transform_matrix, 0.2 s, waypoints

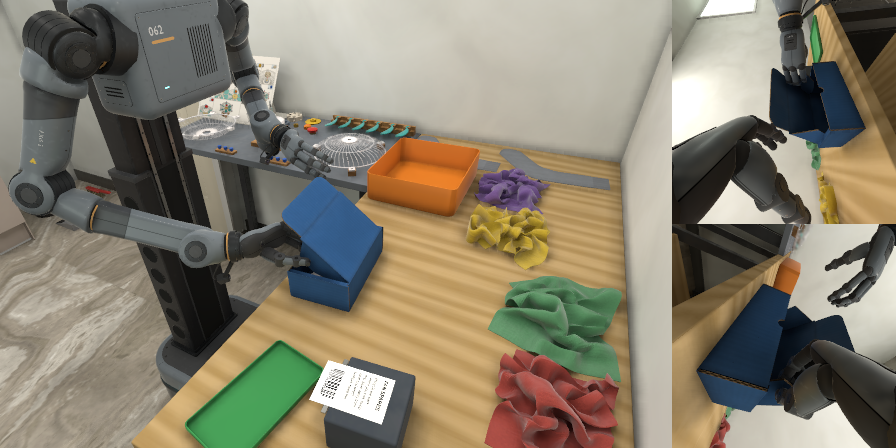R 494 -137 102, 97 -1 -23, 6 98 21, 0, tips 17 44 121, 24 57 124, 6 59 124, -14 60 121. L 382 134 168, 82 30 -48, -48 83 -30, 91, tips 17 8 123, 28 -100 125, 6 -101 125, -17 -100 121. Base. Camera 894 -688 639, -42 72 -55, 88 48 -4
right matrix: -0.224 0.058 0.973 0.494 0.222 0.975 -0.007 -0.137 -0.949 0.214 -0.231 0.102; gripper: 0.000; thumb: 0.017 0.044 0.121; index: 0.024 0.057 0.124; middle: 0.006 0.059 0.124; ring: -0.014 0.060 0.121
left matrix: -0.310 -0.478 0.822 0.382 -0.479 0.825 0.299 0.134 -0.821 -0.301 -0.484 0.168; gripper: 0.091; thumb: 0.017 0.008 0.123; index: 0.028 -0.100 0.125; middle: 0.006 -0.101 0.125; ring: -0.017 -0.100 0.121
base: 0.000 0.000 0.000

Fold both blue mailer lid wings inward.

right matrix: -0.230 0.061 0.971 0.495 0.223 0.975 -0.008 -0.137 -0.947 0.214 -0.238 0.100; thumb: 0.023 0.064 0.112; index: 0.023 0.042 0.118; middle: 0.006 0.056 0.122; ring: -0.014 0.059 0.121
left matrix: -0.342 -0.569 0.748 0.390 -0.581 0.754 0.307 0.135 -0.739 -0.329 -0.588 0.190; gripper: 0.093; thumb: 0.017 0.008 0.124; index: 0.028 -0.102 0.125; middle: 0.006 -0.102 0.124; ring: -0.017 -0.101 0.121
